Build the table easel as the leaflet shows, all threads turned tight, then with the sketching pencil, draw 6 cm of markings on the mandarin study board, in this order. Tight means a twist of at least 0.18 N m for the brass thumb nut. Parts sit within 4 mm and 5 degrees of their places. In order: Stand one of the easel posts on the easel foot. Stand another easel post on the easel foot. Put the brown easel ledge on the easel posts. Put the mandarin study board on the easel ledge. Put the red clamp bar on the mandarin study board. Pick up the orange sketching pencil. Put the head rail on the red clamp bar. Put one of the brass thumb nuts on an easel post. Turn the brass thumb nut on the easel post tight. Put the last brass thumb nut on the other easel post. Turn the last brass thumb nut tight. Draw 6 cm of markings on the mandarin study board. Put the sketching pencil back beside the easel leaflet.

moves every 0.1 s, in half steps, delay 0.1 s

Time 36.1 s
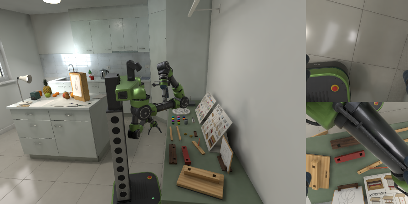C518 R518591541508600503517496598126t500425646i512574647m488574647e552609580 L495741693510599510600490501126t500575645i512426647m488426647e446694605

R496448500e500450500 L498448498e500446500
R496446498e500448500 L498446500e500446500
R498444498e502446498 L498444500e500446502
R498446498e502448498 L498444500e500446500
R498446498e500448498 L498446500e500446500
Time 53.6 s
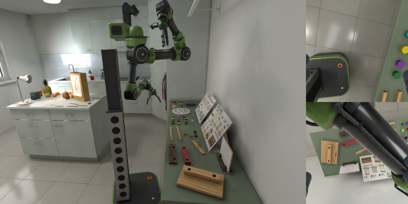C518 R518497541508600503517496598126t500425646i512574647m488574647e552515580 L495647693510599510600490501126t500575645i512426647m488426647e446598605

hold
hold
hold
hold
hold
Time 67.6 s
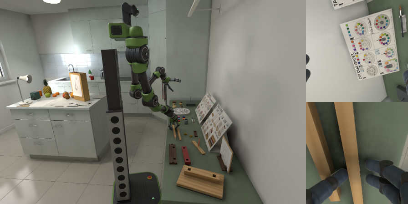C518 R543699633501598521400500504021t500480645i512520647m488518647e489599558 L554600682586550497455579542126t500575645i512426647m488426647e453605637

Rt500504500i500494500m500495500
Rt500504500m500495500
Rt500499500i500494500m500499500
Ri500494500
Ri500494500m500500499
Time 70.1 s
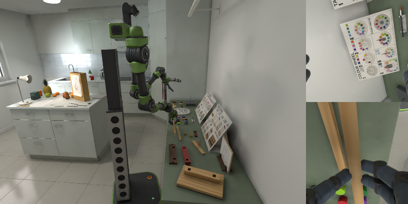C518 R543684633509596527400508505010t500485644i512512646m488512646e482603547 L555601682586550497455579542126t500575645i512426647m488426647e453605637

hold
hold
hold
hold
hold
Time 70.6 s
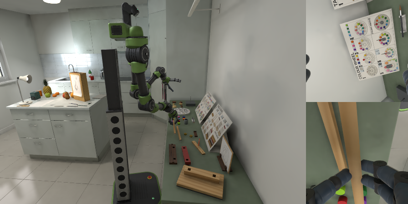C518 R543684633509596527400508505010t500485644i512512646m488512646e482603547 L554601682586550497455579542126t500575645i512426647m488426647e453605637

hold
hold
hold
hold
hold
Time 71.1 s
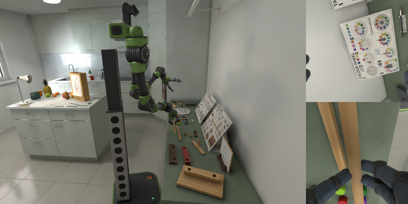C518 R543684633509596527400508505010t500485644i512512646m488512646e482603547 L554600682586550497455579542126t500575645i512426647m488426647e453605637

hold
hold
hold
hold
hold
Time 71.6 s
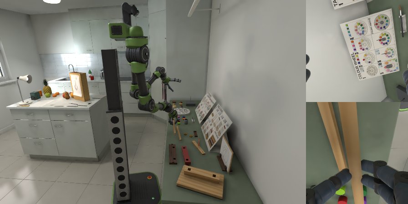C518 R543684633509596527400508505010t500485644i512512646m488512646e482603547 L554600682586550497455579542126t500575645i512426647m488426647e453605637

hold
hold
hold
Rt500516494m500485493
hold
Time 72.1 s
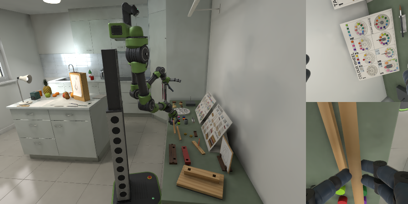C518 R543684633509596527400508505010t500485644i512512646m488512646e482603547 L554600682586550497455579542126t500575645i512426647m488426647e453605637

hold
hold
hold
hold
hold
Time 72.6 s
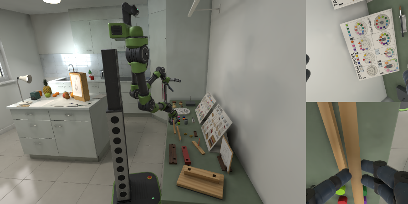C518 R543684633509596527400508505010t500484645i512512646m488512646e482603547 L554600682586550497455579542126t500575645i512426647m488426647e453605637

hold
hold
hold
hold
hold
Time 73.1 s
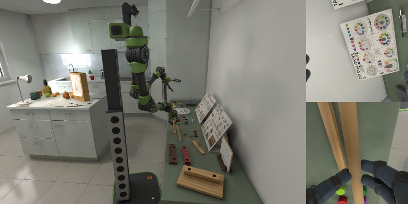C518 R543684633509596527400508505010t500484645i512512646m488512646e482603547 L554600682586550497455579542126t500575645i512426647m488426647e453605637

R507500488498502500500
R515502475496502498500
R531504452490504497500
R544504428486504495500
R560502401478506493500
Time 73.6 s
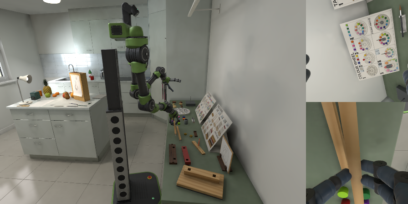C518 R547685628510597524401509507010t500484645i512512646m488512646e482603546 L554601682586550497455579542126t500575645i512426647m488426647e453605637

R569500380472508490500t500513495i500487495m500486494
R572494364468510490500t500510496i500490496m500489495
R572488358466510490500t500511496i500489496m500488495
R568482356464512490500t500513495i500488495m500487494
R564476353464512490500t500516493i500487494m500486493
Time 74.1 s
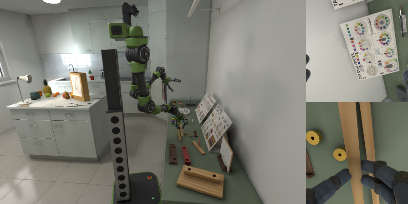C518 R561685603517599504402516510011t500484645i512512646m488512646e481604539 L554600682586550497455579542126t500575645i512426647m488426647e453605637

R560472351463512490500i500486494m500485493
R556472349462514492500
R551472347464514494500
R547474346464514498500
R539476342466516500500
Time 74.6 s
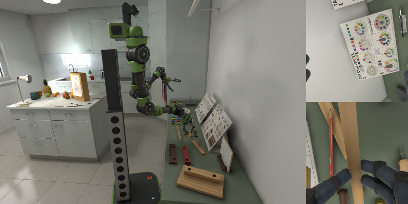C518 R573680574521596480404524513010t500484645i512512646m488511646e480605536 L554600682586550497455579542126t500575645i512426647m488426647e453605637

R531474341464516502500
R521472341464516504500
R513466342464516506500
R501458344462516508500
R490448349459518510500
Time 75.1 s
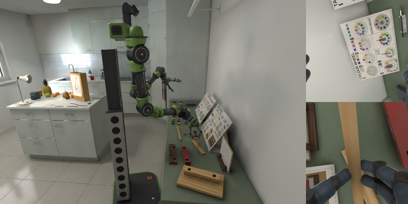C518 R579675541515588456405525518010t500484645i512512646m488511646e479605533 L555600682586550497455579542126t500575645i512426647m488426647e453605637

R476440352457518512500
R466436356457520516500
R454436359459520518500
R446438361459522522500
R436450362461522524500
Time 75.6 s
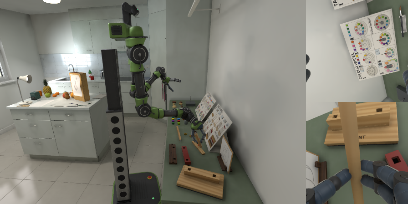C518 R573661507498571430405521524010t500484645i512512646m488511646e476605530 L554600682586550497455579542126t500575645i512426647m488426647e453605637

R430462362465522526500
R424480362468522528500
R423494366472520531500
R427506380478516531500
R434510398482514527500
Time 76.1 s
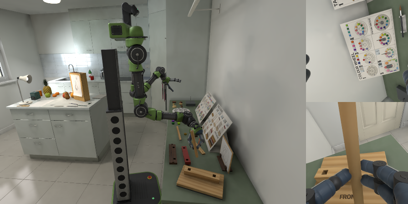C518 R560655481476553418407511534010t500484645i512512646m488511646e473605529 L554600682586550497455579542126t500575645i512426647m488426647e453605637

R446512425487510519500
R461510448491508514500
R478506471
Rt500511497i500490496m500489496
R496500496t500510497
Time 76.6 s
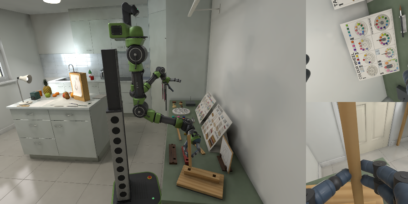C518 R549657466463541417409501541010t500484645i512512646m488511646e473605529 L554600682586550497455579542126t500575645i512426647m488426647e453605637

hold
Rt500511496m500489495
hold
hold
hold
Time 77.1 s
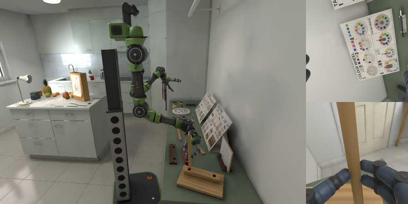C518 R549658465463541417409500541011t500483645i512511646m488511646e473605529 L555600682586550497455579542126t500575645i512426647m488426647e453605637

hold
hold
hold
hold
hold
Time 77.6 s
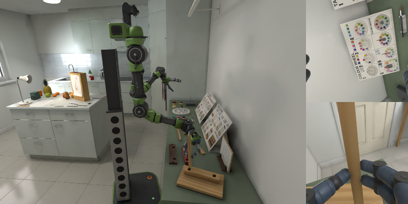C518 R549658465463541417409500541011t500483645i512511646m488511646e473605529 L555600682586550497455579542126t500575645i512426647m488426647e453605637

hold
hold
hold
hold
hold
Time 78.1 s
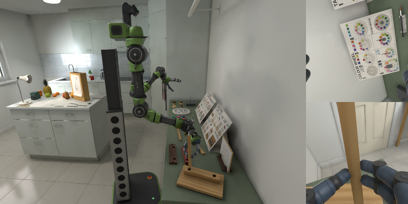C518 R549658465463541417409500541011t500483645i512511646m488511646e473605529 L554600682586550497455579542126t500575645i512426647m488426647e453605637

hold
hold
hold
hold
R496504502500500502500
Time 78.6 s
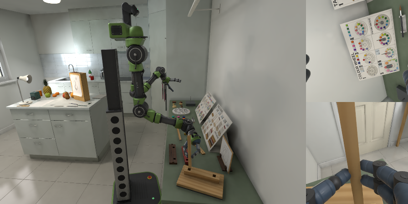C518 R549658465463541417409500541011t500483645i512511646m488511646e473605529 L554600682586550497455579542126t500575645i512426647m488426647e453605637

R496510504498500502500
R496516506
R496518508
R496520506
R498518506
